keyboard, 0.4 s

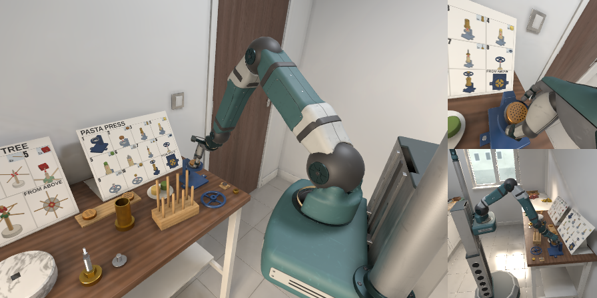R -87 553 950, -37 93 -4, -9 0 100, 40, tips 15 9 125, 15 84 125, 6 44 74. Base. Camera 1528, 4 45 89, 100 -8 0

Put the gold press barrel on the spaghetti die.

> a34 r33 s35 i1 q2 j3 z3 thumb 0 -1 0 index 0 2 0
